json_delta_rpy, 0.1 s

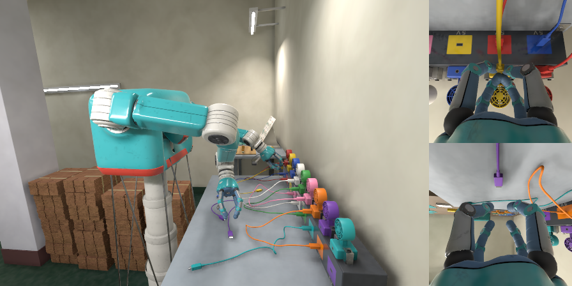R 352 -144 77, 19 -67 -71, 82 -28 49, 34, tips 0 -24 123, 24 0 123, 0 24 123, -24 0 123. L 548 320 110, 71 6 -71, -55 67 -50, 2, tips 0 12 120, 14 0 121, 0 -3 116, -5 0 116. Base. Camera 467 -827 465, -22 96 -19, 97 22 -5

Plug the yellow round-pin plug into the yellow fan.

{"left": {"position": {"x": 3.6, "y": -0.2, "z": -0.7}, "grip": 0.00}}
